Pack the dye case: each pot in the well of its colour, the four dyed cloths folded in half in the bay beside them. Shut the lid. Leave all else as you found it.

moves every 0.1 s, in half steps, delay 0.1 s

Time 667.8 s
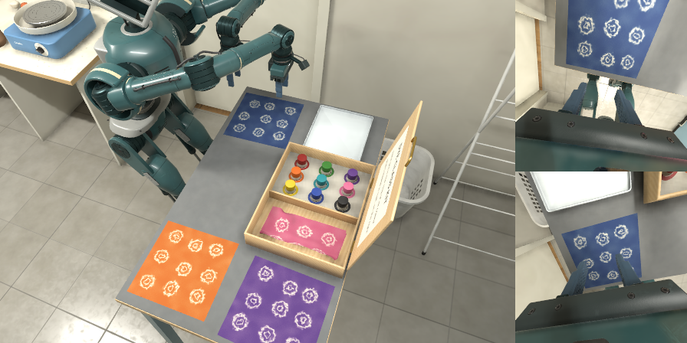C553 R512733521502600499463500407052e454673473 L468733537502600499464500407052e494683608

R515566492497498491500 L514566490497498489500
R516576490495498488500 L514574488497500489500
R515576492495498488500 L514574490495500488500
R513572493495498488500 L511570493495498488500e504532489
R509566497497498489500 L508564494495498488500e504528487
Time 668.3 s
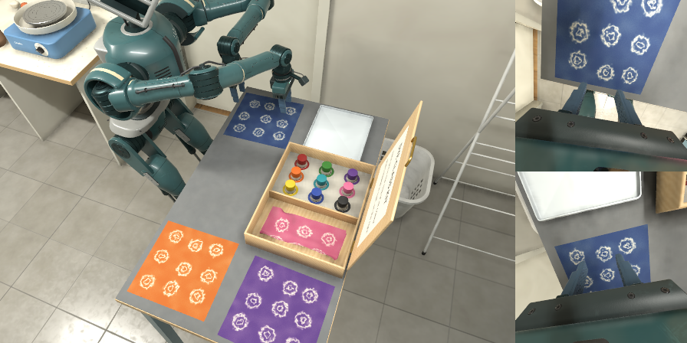C553 R516751518511599496465500406052e455680471 L472750534512599497465501406052e496692605

R505556497 L506556495
R503548499499500496500 L503550499499500497500
R503540499 L500540500
R500530500 L500530500
R501520498 L500518500
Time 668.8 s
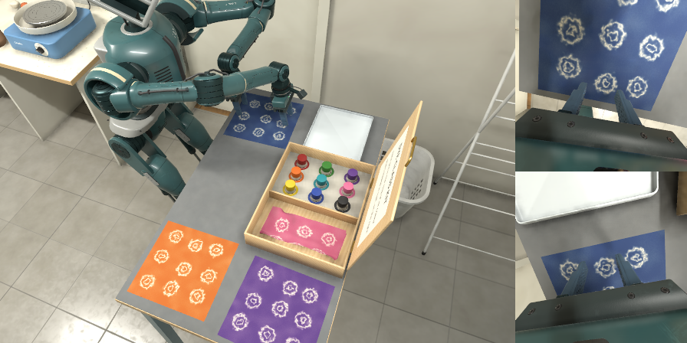C553 R517765518517598495466501406052e457687472 L473765533517598495466501406052e496699603

R500512500 L500510500
R500506500 L500506500
hold
hold
hold
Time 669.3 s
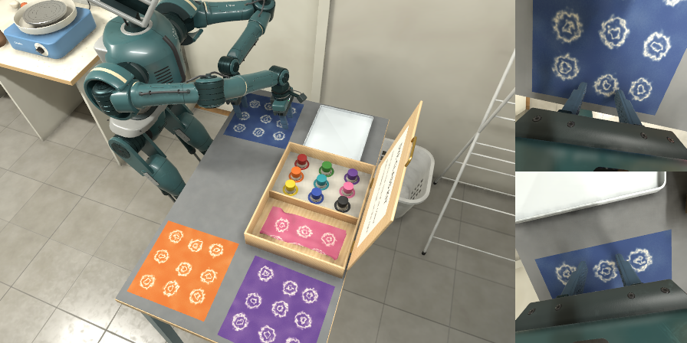C553 R518769518517598495466501406052e457689472 L474768533517598495466501406052e496701603

R500502500 L500502500
R497508501 L500510500
R497514501 L500516500
R499516504 L498516499
R499514502 L498512499
L498512499500500500500
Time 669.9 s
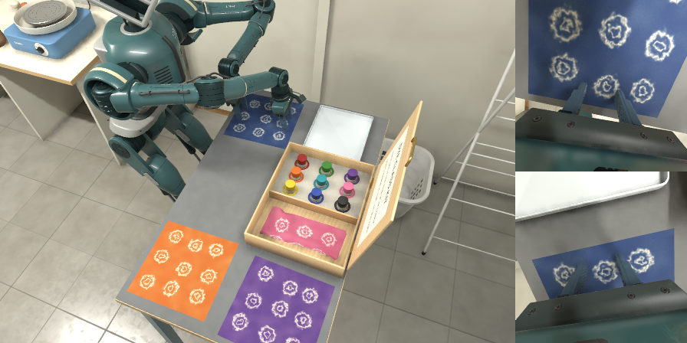C553 R517770518518598494466501406052e457690472 L474770533518598494466501406051e496702603

R499512502 L498510499
R499510502 L498508499
L498506499
R499508502
L498504499
R499506502
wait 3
R499508502 L500506500
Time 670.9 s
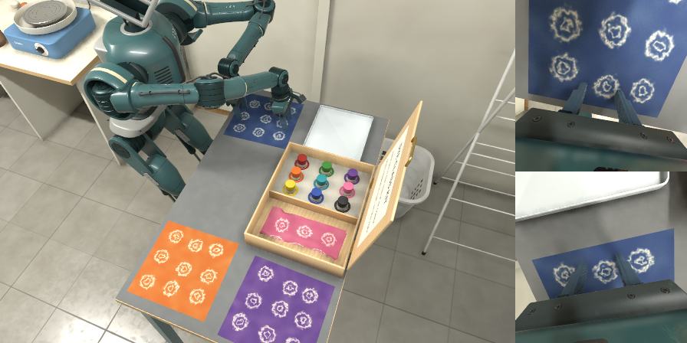C553 R517770518517598494466501406052e457690472 L474770533518598494466501406052e496702603

R499508502499500502495 L500506500502500501495
hold
hold
hold
R498508499500500500494 L499506502500500500494
hold
